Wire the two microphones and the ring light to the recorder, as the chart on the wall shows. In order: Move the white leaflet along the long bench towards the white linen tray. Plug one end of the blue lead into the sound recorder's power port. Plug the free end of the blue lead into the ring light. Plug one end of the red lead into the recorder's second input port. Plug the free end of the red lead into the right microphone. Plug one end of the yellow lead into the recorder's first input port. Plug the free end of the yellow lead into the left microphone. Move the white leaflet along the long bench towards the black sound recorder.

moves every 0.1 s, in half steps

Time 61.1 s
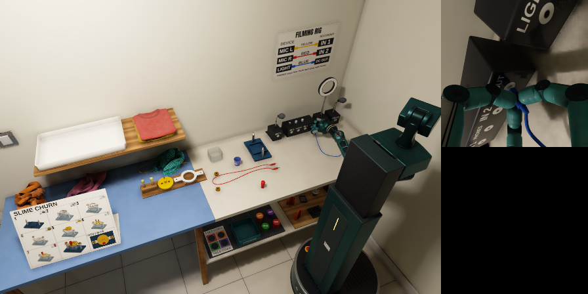C543 R660836663462561569510577437007t500493634i513507636m487507636e692816546

hold
Rt500504498i491495494m509495493
R500498503t500508494i485491488m516491487
R500498503503500500500t500511492i481489484m519489483
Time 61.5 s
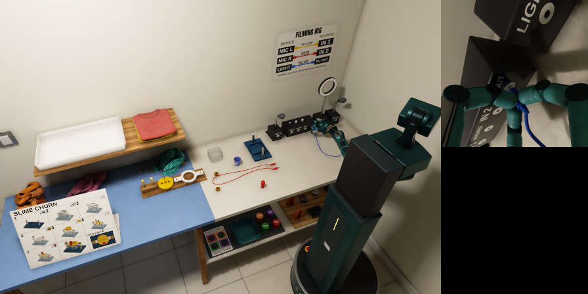C543 R660836663462561569510577437007t500494634i513507636m487507636e692816546

Rt500511491
R500500503503502500500t500510492i481489483m520489482
R498500504t500509494
R497498505501500502500i480489482
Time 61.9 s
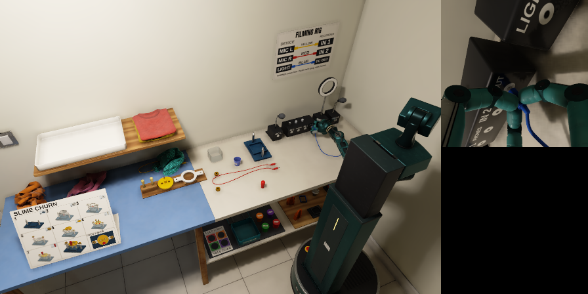C543 R660836663462560570509578438006t500496631i512507637m487507637e692816546

R496496508t500508496
R497496510
R497496512
R497494512t500505499i479489481m521488481
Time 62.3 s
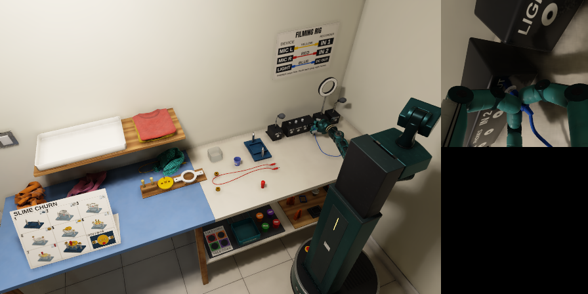C543 R659837664461560570509578438004t500500629i513507637m487508637e691814547

R497492512t500503501i479489480m522488480
R497490510t500501502i479489480m522488479
R497490510t500499503i478489479m523488478
Rt500499504i478489479m523488478
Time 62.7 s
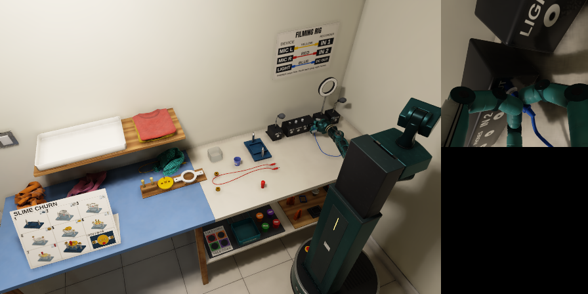C543 R659837665461560570510578438004t500501628i513507637m487508637e691814548

Rt500498505i478489479m523489478
Ri478490479m523489478
Ri478490478m523489477
Rt500497506i477490478m524489477
R497488510i477490478m524489477
Rt500496507i477490478m524490477
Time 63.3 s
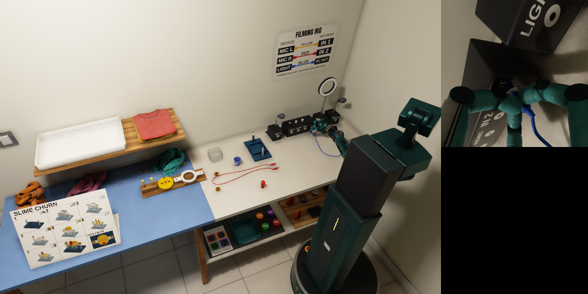C543 R659837665461560570510578438003t500500629i513507637m487508638e691813548

R497490510i477491477m523490477
R497494510i477491477m524490477
R496496508i477491477m524490476
R496498508t500496507i476491476m524490476
